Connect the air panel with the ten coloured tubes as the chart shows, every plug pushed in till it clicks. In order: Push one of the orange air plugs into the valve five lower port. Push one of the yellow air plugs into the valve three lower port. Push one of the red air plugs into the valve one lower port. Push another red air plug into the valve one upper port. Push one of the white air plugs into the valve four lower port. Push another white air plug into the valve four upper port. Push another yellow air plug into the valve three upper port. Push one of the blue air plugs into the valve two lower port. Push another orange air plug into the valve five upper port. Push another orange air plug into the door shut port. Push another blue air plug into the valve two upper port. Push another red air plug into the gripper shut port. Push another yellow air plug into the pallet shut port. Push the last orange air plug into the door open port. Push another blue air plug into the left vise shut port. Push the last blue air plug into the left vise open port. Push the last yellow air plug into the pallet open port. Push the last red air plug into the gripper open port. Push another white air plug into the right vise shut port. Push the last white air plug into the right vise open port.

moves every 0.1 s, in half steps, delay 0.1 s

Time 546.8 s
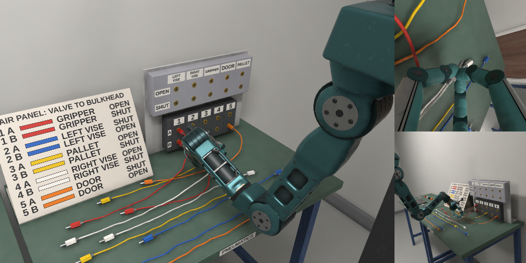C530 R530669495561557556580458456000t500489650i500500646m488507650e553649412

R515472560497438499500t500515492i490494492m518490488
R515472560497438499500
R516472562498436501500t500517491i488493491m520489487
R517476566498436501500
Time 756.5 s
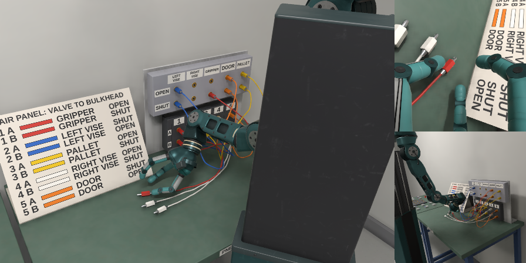C530 R474677469420556477449459576051t500467652i529517653m470517653e552619449

R489520491500516500500t500505500i495497500m505497500
R489518493500512500500t500505500i495497500m505497500
R492516494500508500500t500505500i495497500m505497500
R494514496500504500500t500505500i495497500m505497500
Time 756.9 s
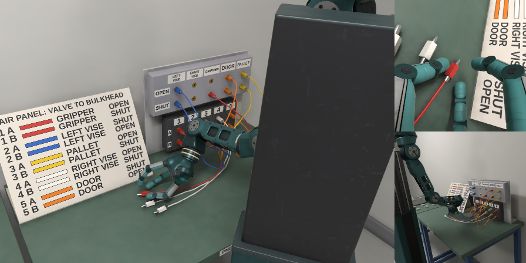C530 R471681468418556486458459581037t500474652i523513653m476514653e554620446

R495512497t500505500i495497500m505497500
R496510501t500505500i495497500m505497500
R498510501t500505500i495497500m505497500
R500512500t500504500i495497500m504498500
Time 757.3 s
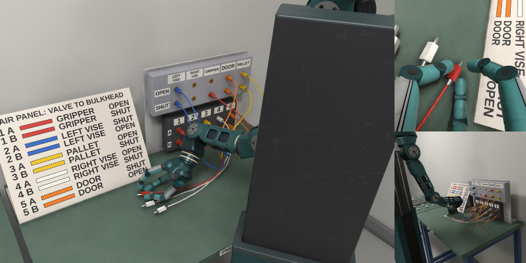C530 R470683468418556487459459581023t500481652i517510653m483510652e553620446

R502514499t500504500i495497499m504498500
R502516499t500498501i495497500m499501501
R501518497t500499500i499499499m501500500
Rt500509496i488493493m512493494
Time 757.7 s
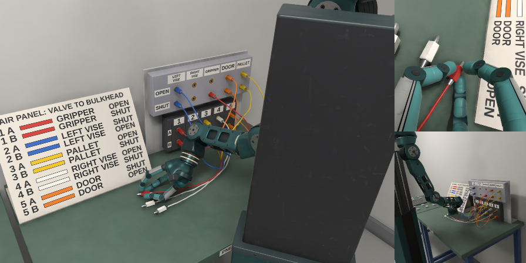C530 R470683468417555487459458581014t500484652i511507653m486508652e553619446

Rt500518491i478487484m523487485
Rt500524486i473484478m530483477
R502516499i479488482
hold
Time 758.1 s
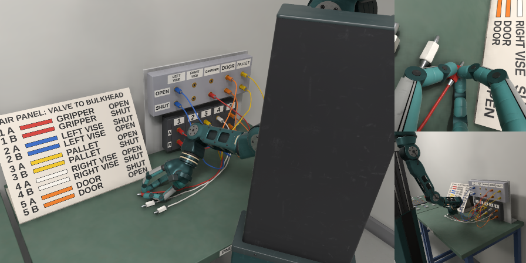C530 R470684468417555487459458581005t500486651i504502648m488507651e553619447

hold
R515488499
R526458502499502496500
R532430507497506499500i484491486
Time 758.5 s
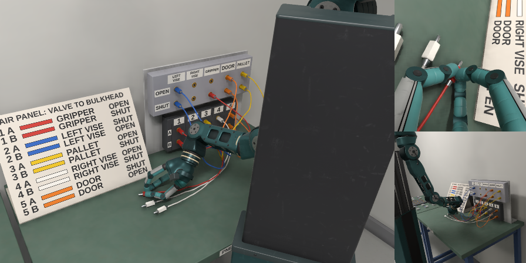C530 R472682468418556487459459581000t500488650i500500645m489506651e554620446

R537414511494512502500
R547402514489526504500
R550392517483538506500
R553384521477546506500
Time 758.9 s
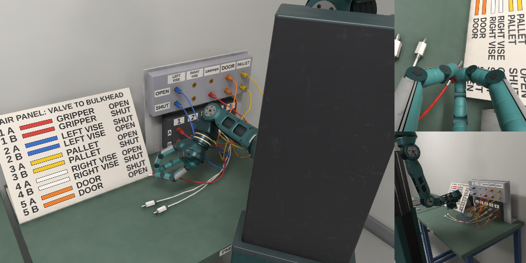C530 R480663471416555495471463588000t500488650i500500645m489506651e562622439

R554384522477548506500
R556384524477550507500
R556386530477548507500
R560396543477546507500
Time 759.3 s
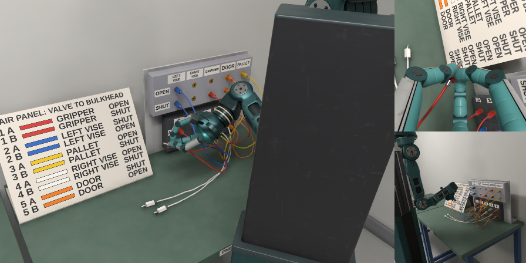C530 R492639476416552516505478597000t500488650i500500645m489506651e571623429

R562408562479544507500
R563428583483540506500
R561446598485536505500
R561460609487532504500t500519488m528485477
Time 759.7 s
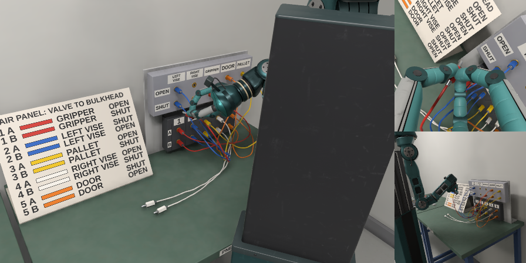C530 R505621490421552533534492594000t500488650i500500645m489506651e570623431

R562466612487530504500
R562468612489528504500t500520487m527484478
R559468611489526504500
R559468611488526502500
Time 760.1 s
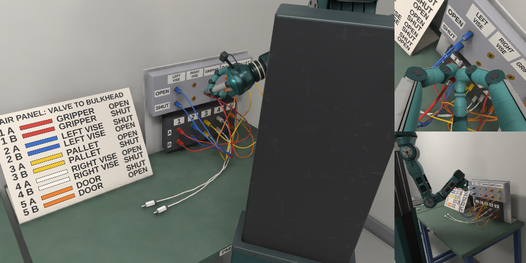C530 R518614513428554544553502585000t500488650i500500645m489506651e570621446

R557472610488524502500t500518489i487492489m525486481
R542494596492520501500t500519489i486492488m526485480
R525518576494516500500t500520487i484491486m527484478
R505542553
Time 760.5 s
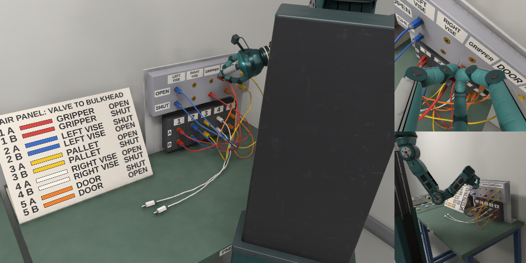C530 R529611535434556550565510575000t500488650i500500645m489506651e574616463

R488552533500504500500
R482544523
R487526517
R493510511
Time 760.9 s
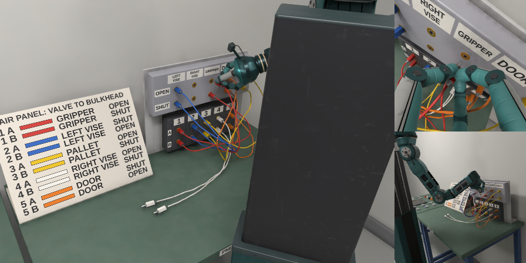C530 R528620542435557551567510573000t500488650i500500645m489506651e574615465

Rt500515491i490494492m521488484
Rt500513493i492495494m519489487
hold
R499500498
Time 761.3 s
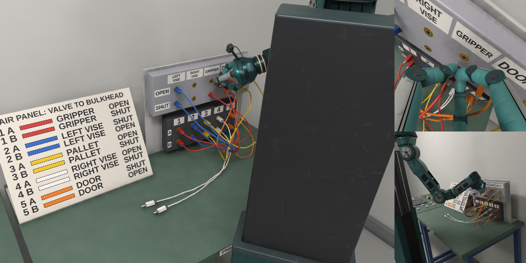C530 R527621543436557551567510573000t500488650i500500645m489506651e573615465

hold
R497500499
hold
hold
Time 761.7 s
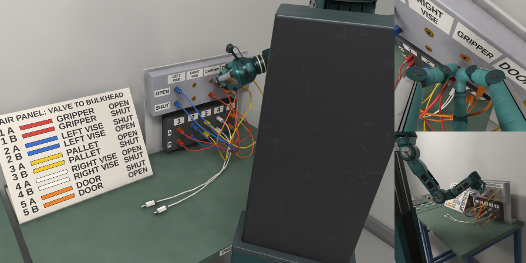C530 R527621543436557551567510573000t500488650i500500645m489506651e573615465

hold
R497498505
R496498508
R495498510499500498500
R495498510
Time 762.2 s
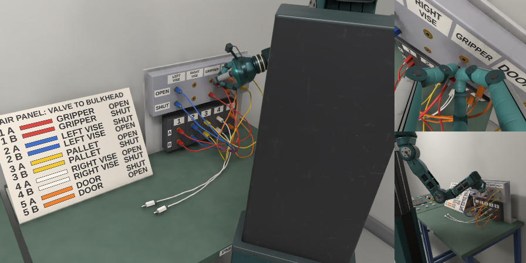C530 R526621544436557551567510573000t500488650i500500645m489506651e573614466

R493498511
R493500511
R494500508
Rt500515491i490494492m521488485
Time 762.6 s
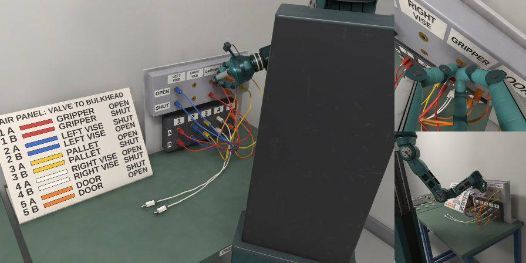C530 R525620546436558551567510573000t500488650i500500645m489506651e572613468

Rt500518490i487493490m524486482
Rt500520488i485491487m527485479
Rt500522487i483490485m528484477
R494500506m529483477
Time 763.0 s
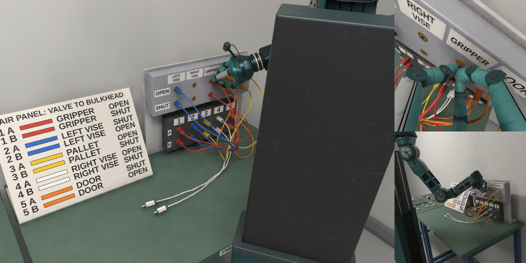C530 R525620546436558551567510573000t500488650i500500645m489506651e572613468

R492500509
R489500512
R489500512
R488500514
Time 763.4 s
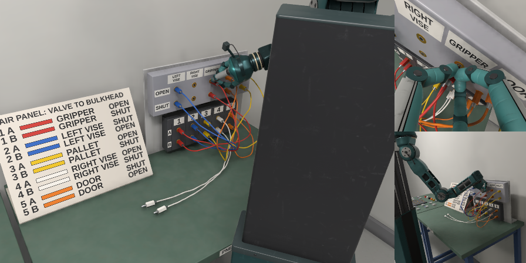C530 R524621547436558551567510573000t500488650i499500645m489506651e572613469

R487500517
R485502520
R483502520
R484502522
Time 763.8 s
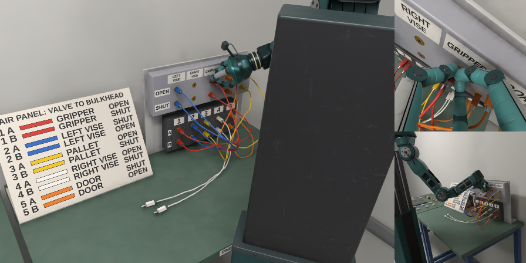C530 R524620548436558551567510573000t500488650i499499645m489506651e572612471

R485502520
R483504520
hold
hold
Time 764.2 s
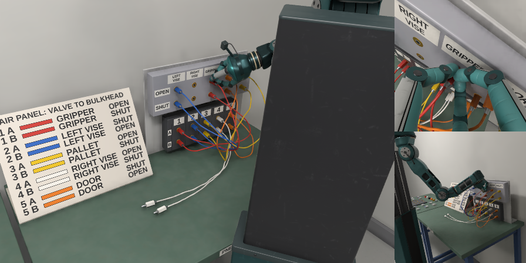C530 R523620549436558551567510573001t500488650i498499644m489506651e571611471

R490504514t500518489i488493489m525485480
R494504508t500503496i504503500m509495492
R497504503t500484501i524514507m489507500
R499502498t500477503i532518509m481511502
R504500494t500476504i537521510m480511503
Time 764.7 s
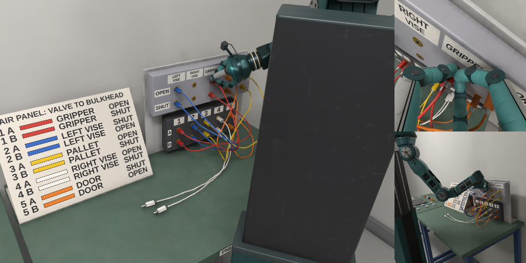C530 R523621548436557551567510573004t500485649i499500643m488507649e572612470

R510496491t500490501i538522508
R518488479i535520505m496503500
R526478462501500502500t500502500i529517503
R520476439503494503500i521512501
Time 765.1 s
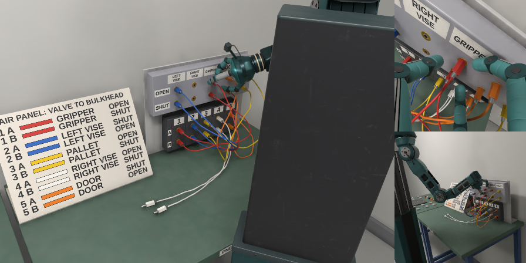C530 R526620544436557552568510573054t500464652i530517651m469518652e573614467

R506478416509486503500i501501501
R482484399518476505500i487492500
R456492390523470507500i484491500
R441498389525468506500i488493499
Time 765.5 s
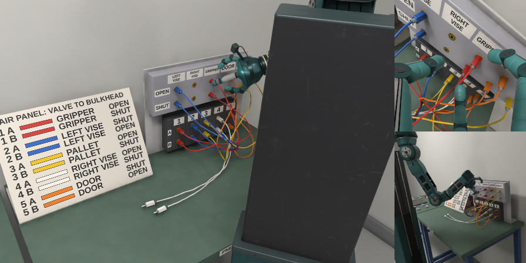C530 R527615528430551550561506579063t500465653i543525653m469518652e573619456

R437502392527468506500
R438512394527466506500
R439524398528464503500
R443544403529462499500
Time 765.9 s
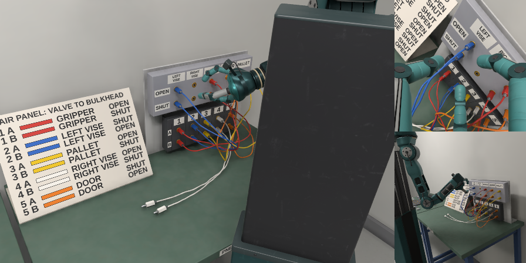C530 R513615505418540541541491591054t500465653i531518652m469518652e571623439

R446560410530460494500
R447576421529458491500
R447584429526456489500
R449588435523452488500
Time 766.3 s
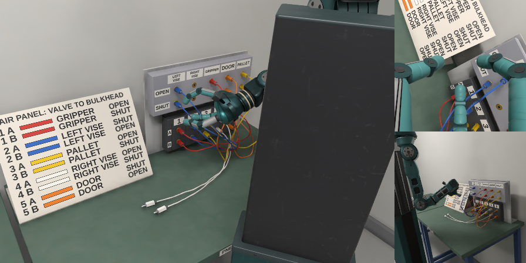C530 R501627486410535525514469594054t500465653i531518652m469518652e571623428

R451588434523448486500
R451588434520446485500
R451588434516444484500
R454584442511448484500
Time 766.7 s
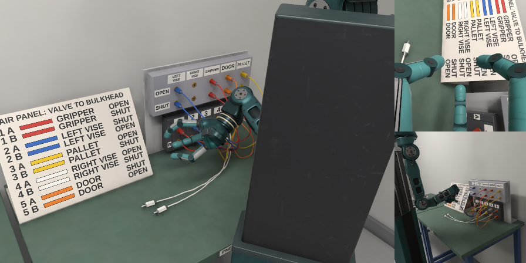C530 R490646471409542498477455586054t500465653i531518652m469518652e570623430

R459582452507456483500
R469578470503468484500
R480572483500480487500
R489564491497488490500
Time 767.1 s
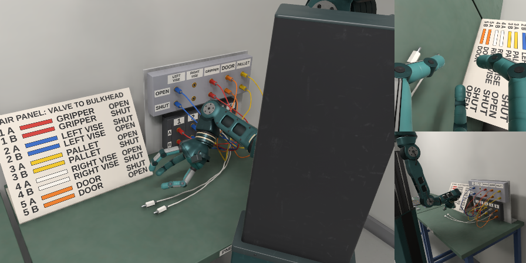C530 R481664460419552472446454571054t500465653i531518652m469518652e562622439

R492556494498492492500
R496532499
R498512501
hold
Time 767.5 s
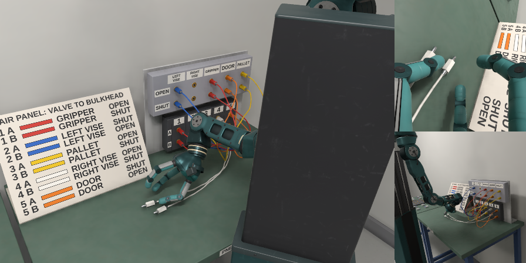C530 R479675459424555466439458568054t500465653i531518652m469518652e556621443

hold
hold
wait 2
R503498501
hold
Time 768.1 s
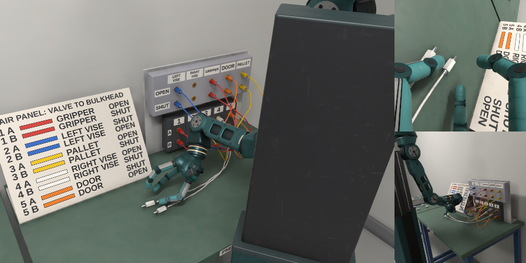C530 R479676459424556466439458568054t500465653i531518652m469518652e556621443

hold
hold
R499516509t500505500i496498500m504498500
R497532518
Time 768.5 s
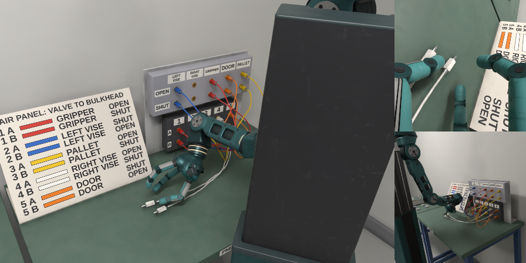C530 R480676459424556466439458568053t500466653i531518652m470518652e557621443

R496536514t500505500i496498500m504498500
R494528502499502498500t500505500i496498500m504498500
R491518484t500505500i496498500m504498500
R488508475t500505500i496498500m504498500
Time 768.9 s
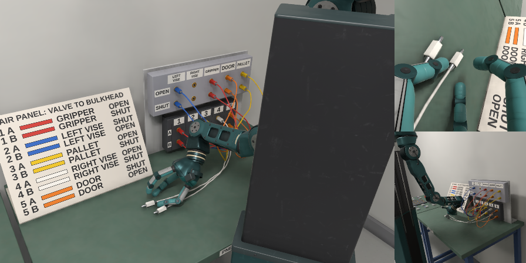C530 R478682461424556467440459568040t500474652i526515652m476514652e554619447

R485506473t500504500i496498500m503498501
R483506480t500504500i496498500m502499501
R488506489t500504500i496498500m502499501
R494506496t500504501i496498501m503499501
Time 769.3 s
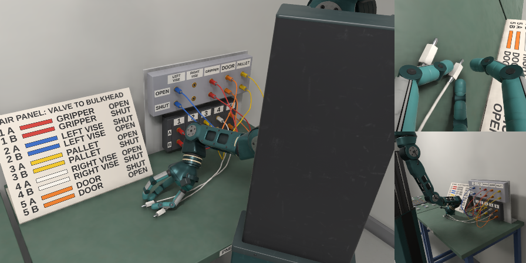C530 R475683457424556467440459568027t500480652i521512652m481511651e553620445

R499508498t500504500i496498500m502499501
R499510498t500504500i496497500m502499501
R501514497t500499500i495497500m498501501
R501516497i496497500
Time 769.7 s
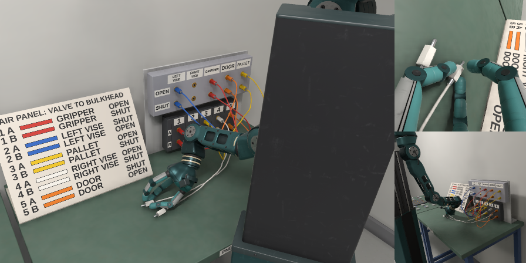C530 R475683457424556467440458568018t500485652i516510653m485509652e553619445

Ri495497500
R501516497i495497500
Rt500503499i494497497m503498499
Rt500512494i484491489m515491492
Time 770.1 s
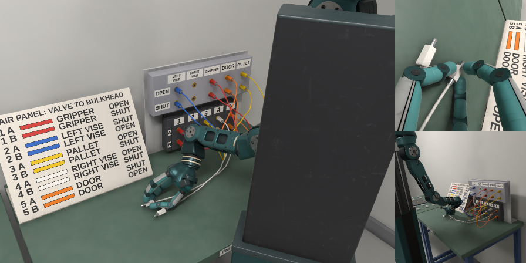C530 R475683457423555467440458568014t500484652i511506653m485509651e552619446

Rt500521488i475486479m525485482
Rt500523486i477487480m528484479
hold
Ri479488482m526485481
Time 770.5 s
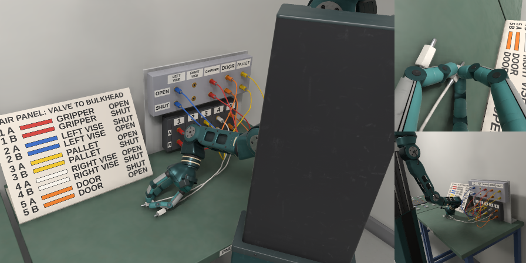C530 R475684457423555467440458568005t500487650i504502648m488507650e552619446

hold
hold
R513486502
R526456508
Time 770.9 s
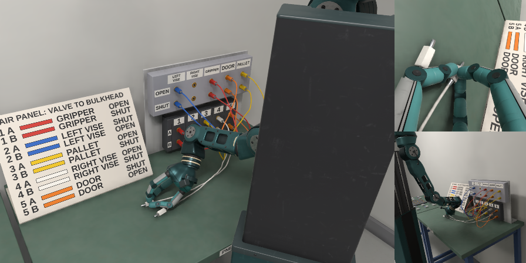C530 R475683457423555467440458568002t500488650i502501646m488507649e552619446

R528426516500506500500t500519488i484491486
R533414519500516500500
R540402527500534500500
R545392536500552500500
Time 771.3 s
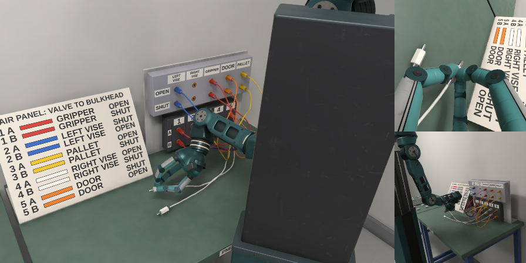C530 R481668460422557473445459573000t500489649i500500645m489507650e559622441

R547386539498562501500
R547384539498564501500
R546386544500564500500
R548390550500564500500
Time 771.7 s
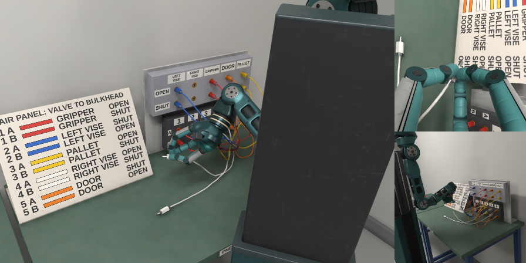C530 R491645470419557509481459589000t500489649i500500645m489507650e570623429

R548400564498562501500
R547414579499562503500
R545436599498558501500
R542456610500552500500
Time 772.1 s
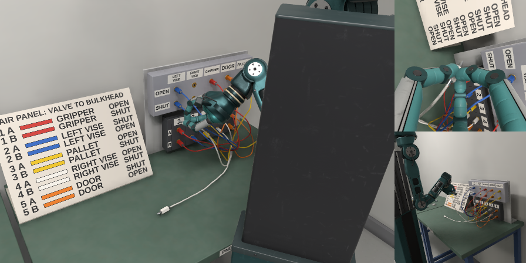C530 R502625485430557543522460589000t500489649i500500645m489507650e571623428

R542468617499548498500
R541474619499546496500
R536484617499542496500
R528496606499536496500
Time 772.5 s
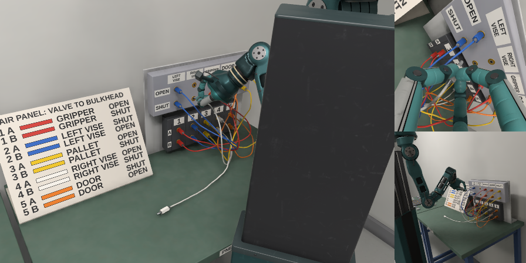C530 R512619510450559563549460577000t500489649i500500645m489507650e567622440

R512522582499526498500
R496546558499514498500
R485560538
R481560527502502499500
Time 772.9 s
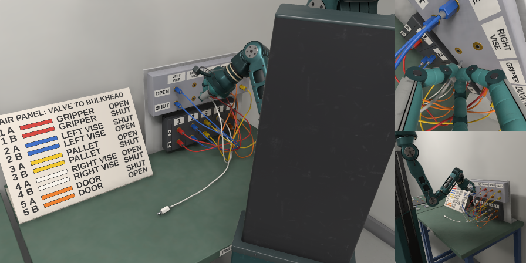C530 R514625526461561569561461569000t500489649i500500645m489507650e565621448

R482546521
R484526516
R490510509
R497504503t500514492i489494492m520489486
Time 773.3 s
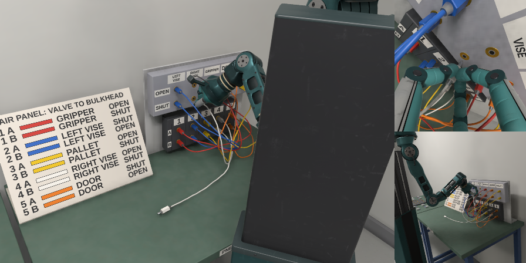C530 R511633531462561570561460568000t500489649i500500645m489507650e564621448

Rt500512494i491495494m517490489
hold
Rt500513493m517490488
R496498501497500499500t500514493i490494493m518489488
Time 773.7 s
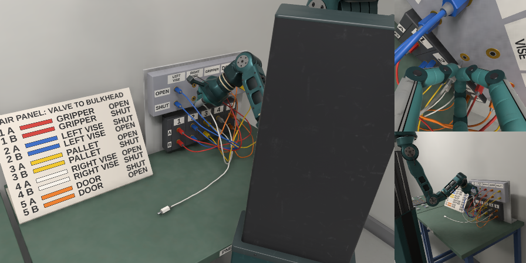C530 R511633531462561570561460568000t500488650i500500646m489507650e564621448

R491498505497502499500
R492498507
R494498508500502500500
R493498511
